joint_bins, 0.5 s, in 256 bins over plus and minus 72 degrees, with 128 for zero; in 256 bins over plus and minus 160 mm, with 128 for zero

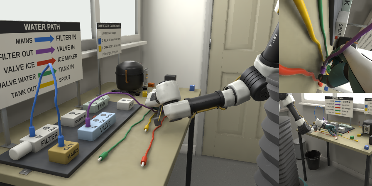R joints -9 28 89 -34 -87 33, 259 -568 14, -59 -57 -57, 70 -71 0, 12, tips 15 28 125, 15 66 125, 6 43 74, -10 40 66, -22 39 60. Torso joints 419. Base. Camera 547 388 353, -19 -95 -26, -98 20 0

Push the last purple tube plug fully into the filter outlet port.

128 128 128 128 128 128 4 128 134 127 128 124 128 128 128 128 128 128 128 128 128 128 128 128 128 128
